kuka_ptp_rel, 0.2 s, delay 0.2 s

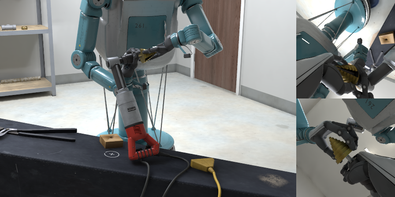R joints 0 10 -21 93 13 82 -27, 431 -177 815, 90 -6 44, -44 8 90, 0, tips 15 52 118, 22 54 124, 5 38 117. L joints 54 8 -50 95 -80 85 8, 382 -125 805, -9 -99 -13, 89 -14 44, 50, tips 15 -15 124, 28 -82 125, 1 -78 125. Torso joints 142. Camera 1961 -900 1101, -86 43 -27, 45 89 0

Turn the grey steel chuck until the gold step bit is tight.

R: PTP_REL {A1 -0.07, A2 0.00, A3 -0.02, A4 0.11, A5 -0.05, A6 -0.01, A7 -0.04}
L: PTP_REL {A1 0.32, A2 0.87, A3 -1.07, A4 3.14, A5 -3.71, A6 -1.14, A7 -2.65}
L: GRIP(36.0)
L: SET_thumb({thumb_x -7.0, thumb_y 1.4, thumb_z 1.1})
L: SET_index({index_x 0.1, index_y -4.4, index_z 2.4})
L: SET_middle({middle_x -1.0, middle_y -0.3, middle_z -1.1})
